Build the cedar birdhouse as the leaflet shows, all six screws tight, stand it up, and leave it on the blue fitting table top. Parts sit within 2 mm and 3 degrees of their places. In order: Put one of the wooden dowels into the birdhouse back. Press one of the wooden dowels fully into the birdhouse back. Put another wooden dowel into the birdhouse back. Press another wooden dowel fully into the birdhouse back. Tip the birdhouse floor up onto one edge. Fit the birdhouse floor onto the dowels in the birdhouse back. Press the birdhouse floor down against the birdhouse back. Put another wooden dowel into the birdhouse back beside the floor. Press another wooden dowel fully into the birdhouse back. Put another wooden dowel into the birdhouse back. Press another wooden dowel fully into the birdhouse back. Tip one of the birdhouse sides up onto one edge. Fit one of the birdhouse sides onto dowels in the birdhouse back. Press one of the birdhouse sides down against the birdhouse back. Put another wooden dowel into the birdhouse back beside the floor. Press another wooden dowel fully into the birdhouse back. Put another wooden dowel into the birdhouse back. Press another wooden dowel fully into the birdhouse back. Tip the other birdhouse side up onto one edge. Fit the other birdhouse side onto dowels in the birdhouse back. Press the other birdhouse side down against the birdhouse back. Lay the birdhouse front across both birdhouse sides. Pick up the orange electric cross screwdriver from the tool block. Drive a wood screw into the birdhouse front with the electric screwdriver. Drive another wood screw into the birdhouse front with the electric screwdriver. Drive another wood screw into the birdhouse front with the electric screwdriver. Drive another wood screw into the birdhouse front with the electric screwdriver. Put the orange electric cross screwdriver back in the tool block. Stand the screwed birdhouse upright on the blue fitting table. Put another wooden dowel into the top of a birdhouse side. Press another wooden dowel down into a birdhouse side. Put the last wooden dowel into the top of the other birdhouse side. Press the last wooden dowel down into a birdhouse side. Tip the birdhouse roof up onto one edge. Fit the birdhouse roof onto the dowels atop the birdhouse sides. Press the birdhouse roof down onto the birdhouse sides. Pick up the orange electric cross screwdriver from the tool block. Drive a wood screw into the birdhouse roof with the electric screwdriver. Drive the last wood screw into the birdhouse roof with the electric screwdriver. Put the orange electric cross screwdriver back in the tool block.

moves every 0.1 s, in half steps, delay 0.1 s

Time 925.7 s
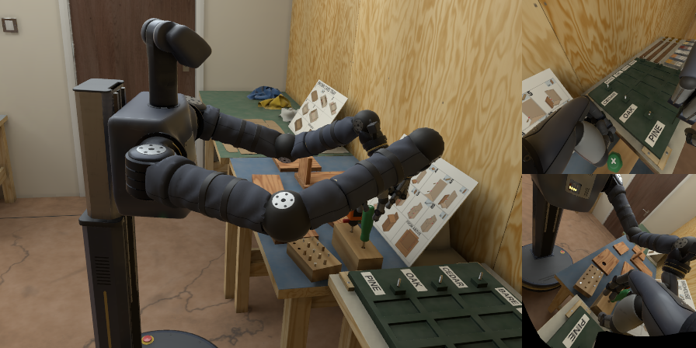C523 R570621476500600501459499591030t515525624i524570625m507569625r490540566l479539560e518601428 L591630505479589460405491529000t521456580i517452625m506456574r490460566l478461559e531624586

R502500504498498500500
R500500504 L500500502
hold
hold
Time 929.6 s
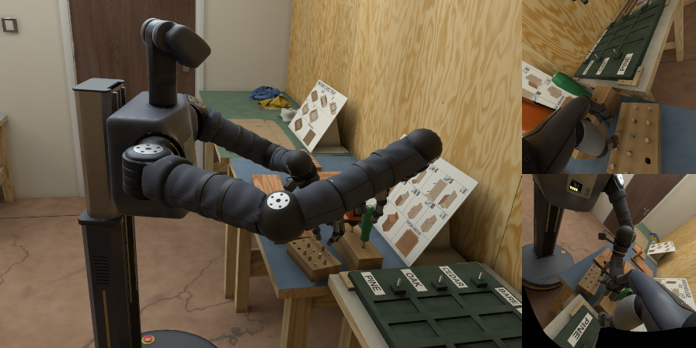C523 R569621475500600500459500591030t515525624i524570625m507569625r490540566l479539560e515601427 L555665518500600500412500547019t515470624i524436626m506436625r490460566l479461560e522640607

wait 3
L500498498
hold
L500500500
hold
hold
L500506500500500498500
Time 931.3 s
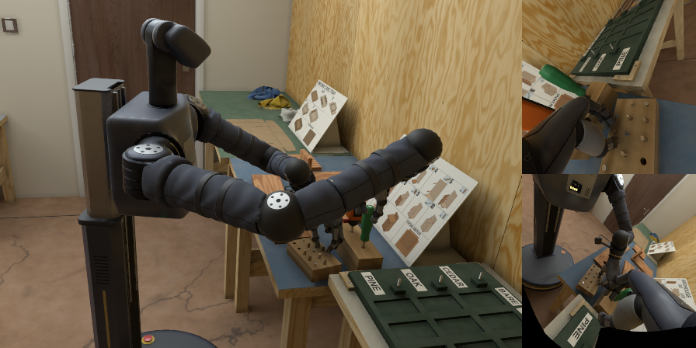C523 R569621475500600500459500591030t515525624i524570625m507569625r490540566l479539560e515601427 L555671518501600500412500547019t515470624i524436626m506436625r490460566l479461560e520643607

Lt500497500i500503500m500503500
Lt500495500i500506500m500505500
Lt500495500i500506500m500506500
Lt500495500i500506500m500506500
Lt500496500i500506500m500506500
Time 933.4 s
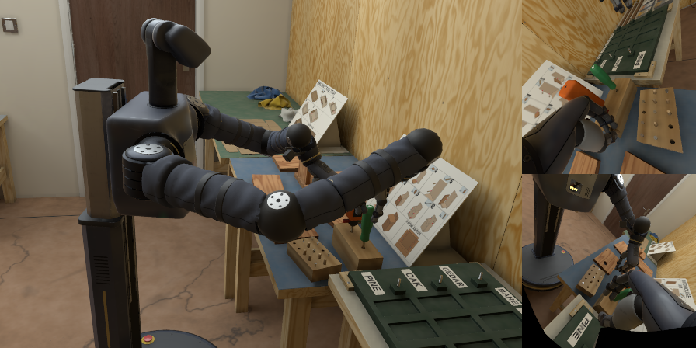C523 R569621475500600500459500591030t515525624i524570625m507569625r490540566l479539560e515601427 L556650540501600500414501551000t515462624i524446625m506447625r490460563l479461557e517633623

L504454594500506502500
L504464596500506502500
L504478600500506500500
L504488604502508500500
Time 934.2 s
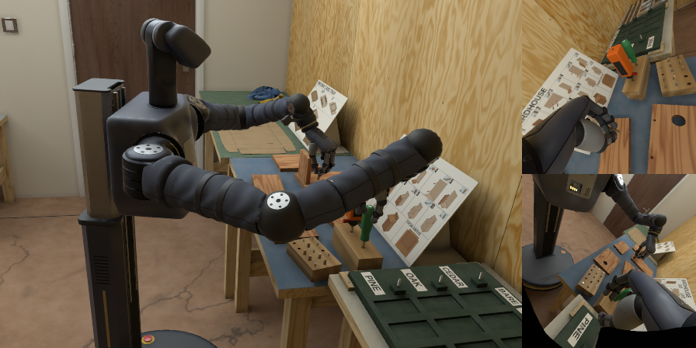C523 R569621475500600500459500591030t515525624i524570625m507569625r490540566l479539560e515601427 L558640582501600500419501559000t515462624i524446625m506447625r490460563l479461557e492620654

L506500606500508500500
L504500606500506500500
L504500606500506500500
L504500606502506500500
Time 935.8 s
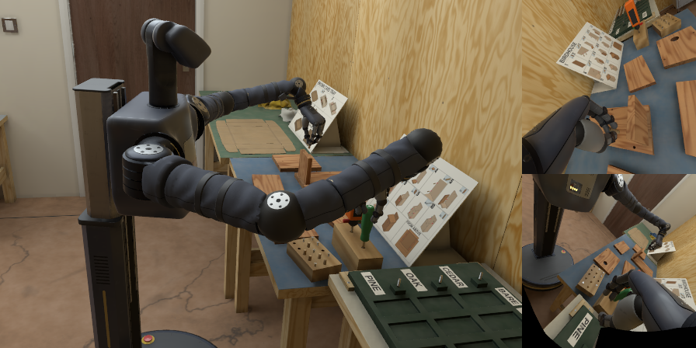C523 R569621475500600500459500591030t515525624i524570625m507569625r490540566l479539560e515601427 L561646667501600499432501573000t515462624i524446625m506447625r490460563l479461557e473610664

L502584516e504512498
L502582512t500499500m500501500r500499499l500500499
L502572510
L500556508
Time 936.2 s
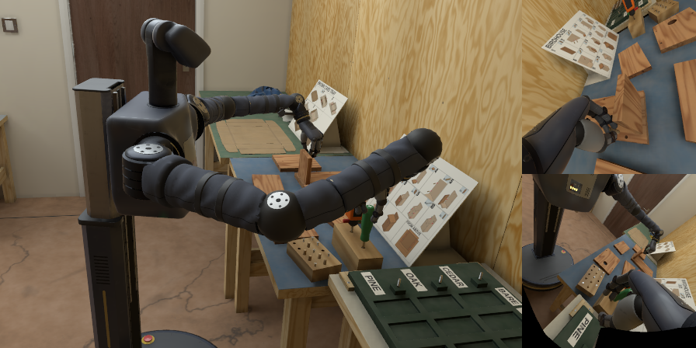C523 R569621475500600500459500591030t515525624i524570625m507569625r490540566l479539560e515600427 L561663671500600500433501574000t515462624i524446625m506448625r490459563l478461557e475614663

L500532504i500502500m500501499
L500512502t501498499
hold
hold
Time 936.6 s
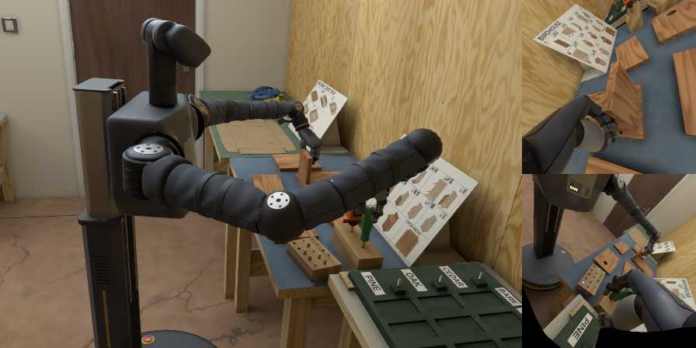C523 R569621475500600500459500591030t515525624i524570625m507569625r490540566l479539560e515600427 L561669672500600500432501574000t515462624i524447626m506448624r490459562l478461556e475617662

Lt500497499i499503499
hold
hold
L500504496
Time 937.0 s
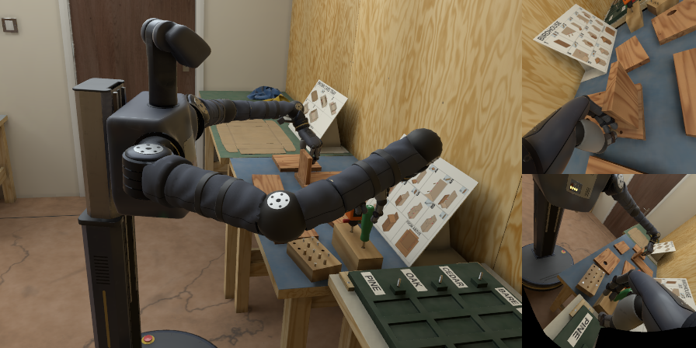C523 R569621475500600500459500591030t515525624i524570625m507569625r490540566l479539560e515600427 L561669672501600500432500574000t515462624i524447626m506448624r490459562l478461556e475617662

L500510494
L500512494
L500512496
L502510498
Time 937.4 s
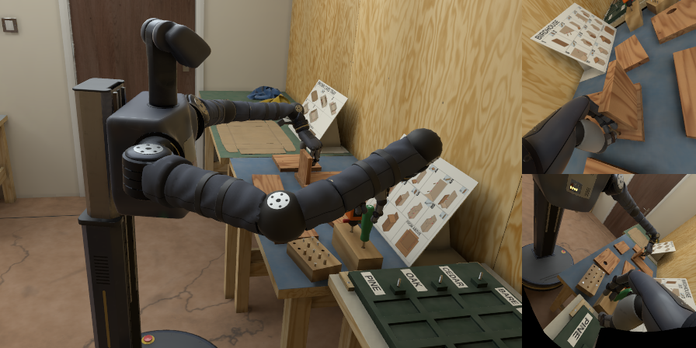C523 R569621475500600500459500591030t515525624i524570625m507569625r490540566l479539560e515600427 L562671671500600500432500574000t515462624i524447626m506448624r490459562l478461556e475617662

L502510500
L500508500
L500508500
hold
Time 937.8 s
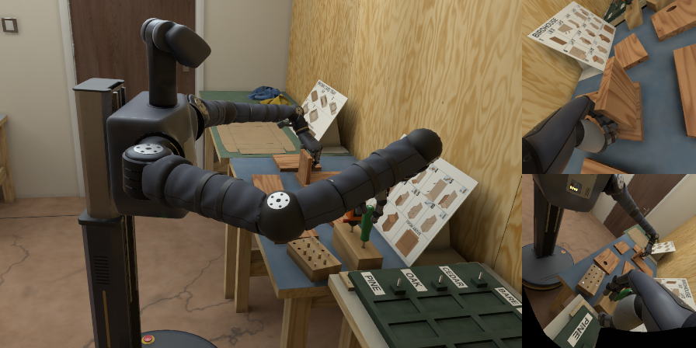C523 R569621475500600500459500591030t515525624i524570625m507569625r490540566l479539560e515600427 L562673671500600500432500574000t515462624i524447626m506448624r490459562l478461556e476618662

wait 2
L500500498t501498500i500501500m500499501
Lt501502500i500496500m500495501r500501502l501500501
Lt501505500i501491500m500490501r500501503l500500502
Lt500506500i501489500m500490500r500501503
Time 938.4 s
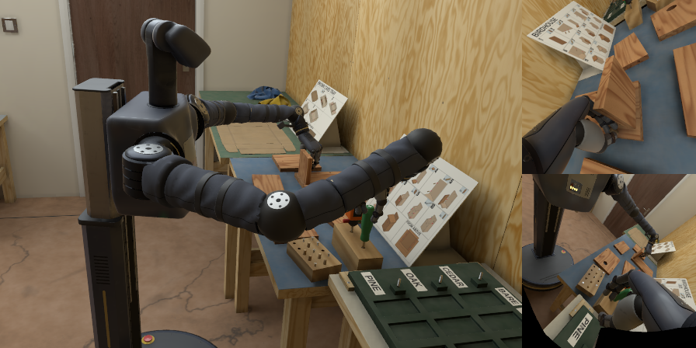C523 R569621475500600500459500591030t515525624i524570625m507569625r490540566l479539560e515600427 L562673671501600500432500574001t515463624i524447626m506447625r490459563l479461557e476618661

Lt500505500i500493500r500500502l500500502
Li499497500m500497500
hold
hold
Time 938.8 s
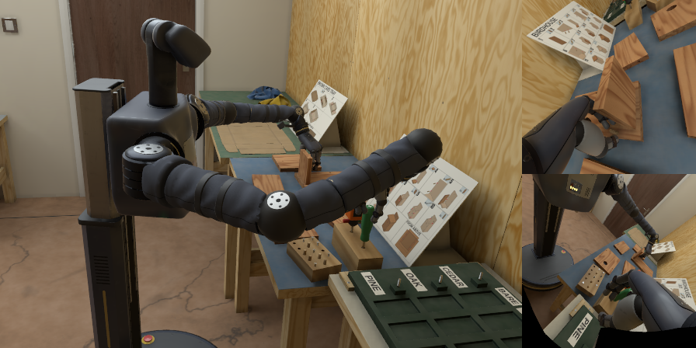C523 R569621475500600500459500591030t515525624i524570625m507569625r490540566l479539560e515600427 L562673671501600500432500574017t515469624i524437625m506437625r490460566l478461559e476618661

L500488500
L498470500
L504464494500502500500
L516478484
L518500482
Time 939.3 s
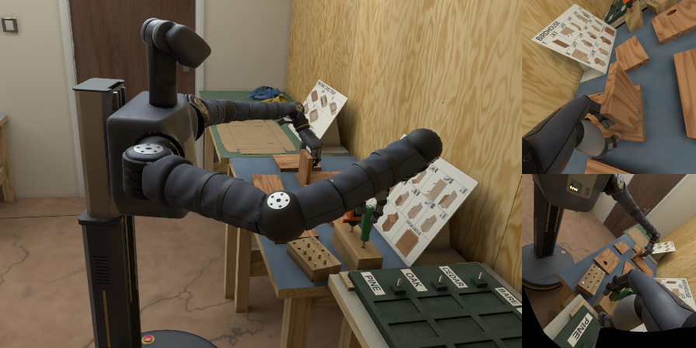C523 R569621475500600500459500591030t515525624i524570625m507569625r490540566l479539560e515600427 L562669670501600500433500574017t515469624i524437625m506437625r490460566l479461559e476617662

L510518490
L502526498
L500528500
L500530500
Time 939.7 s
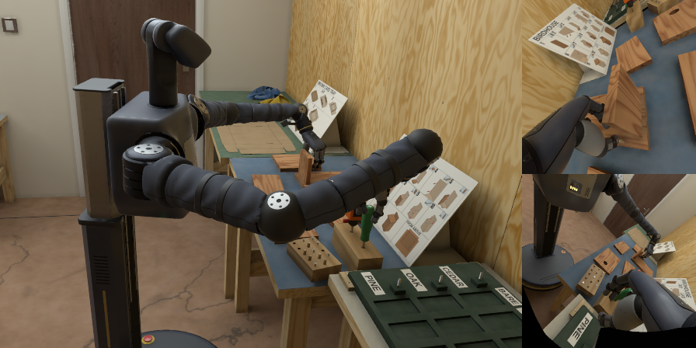C523 R569621475500600500459500591030t515525624i524570625m507569625r490540566l479539560e515600427 L565671668500600500433500574017t515469624i524437625m506437625r490460566l479461559e478619661

L500536498
L502536498t500501501
L502534500
hold
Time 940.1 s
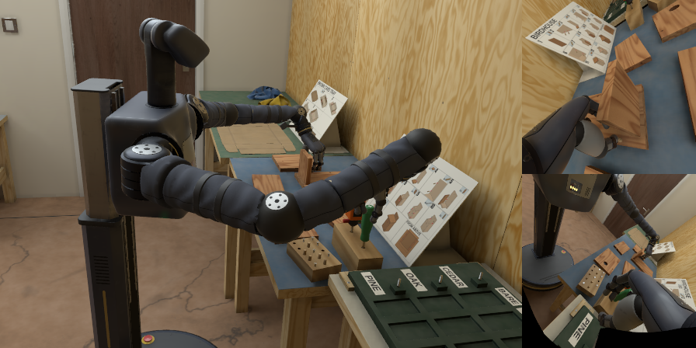C523 R569621474500600500459500591030t515525624i524570625m507569625r490540566l479539560e515600427 L564673668501600501433500574016t514469623i524437625m506437625r490460566l479461559e478620660

Lt501501502
Lt501502502
hold
Lt501503501
L502518498
L502496498
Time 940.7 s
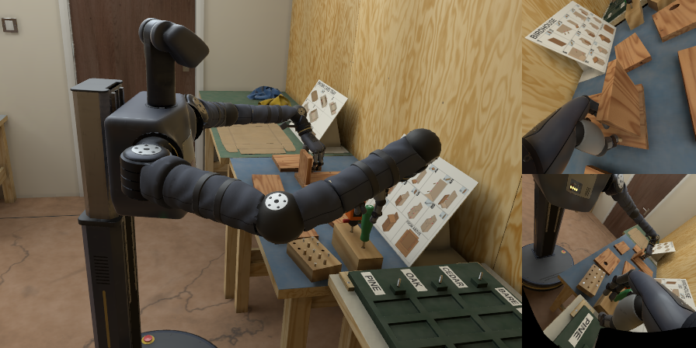C523 R569621474500600500459500591030t515525624i524570625m507569625r490540566l479539560e515601427 L564673668501600501433500574016t515468624i524437625m506437625r490460566l479461559e478620660

L502470500t502503501
L500448500
L498450500t500499500
L496474498t499498499
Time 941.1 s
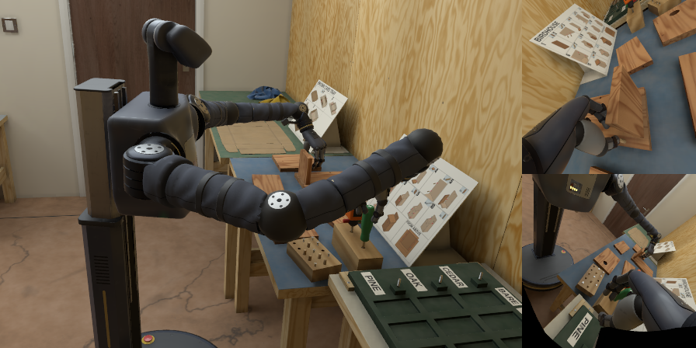C523 R570621475500600500459500591030t515525624i524570625m507569625r490540566l479539560e515601427 L565668668500600500433500574019t516471625i524437625m506437625r490460566l479461559e478618661

L500494500
hold
hold
hold
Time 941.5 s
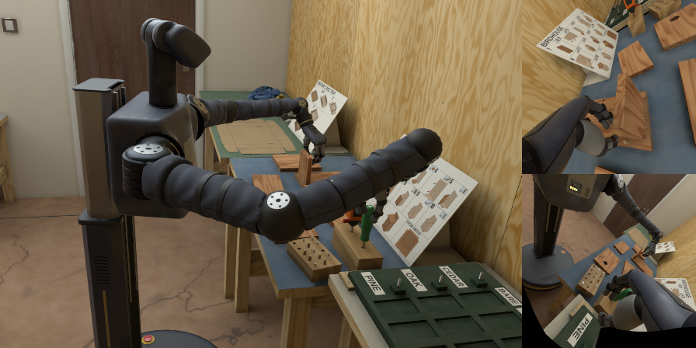C523 R569621475500600500459500591030t515525624i524570625m507569625r490540566l479539560e515600427 L565664668500600500433500574017t515469624i524437625m506437625r490460566l479461559e477617661

R492514510500508500500t500504500i500495500m500496500 L498486498
R485532524500516500500m500495500 L500476500
R479550536500522500500t500504500i500495500 L500470500
R475558543500528500500t500504499i499497499m500498499 L500472500
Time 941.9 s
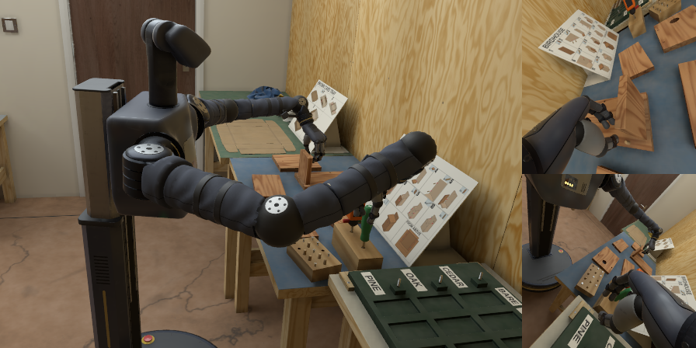C523 R568625477500600500464500593024t515527624i524566626m507566625r490540566l479539560e514603425 L564662668501600500433500574017t515469624i524437625m506437625r490460566l479461559e477616661

R473564547502532500500t501513497i499493498m499494498r500500498l500500498 L500482500
R471564551502534500500t500502500i499498500m500498500r500499500l500500499
R471564553500534500500t501507498i499496499m500496499r500500498l500501498
R471562553500532500500t499494502i500503501m500503501r500500501l500500501e478526481
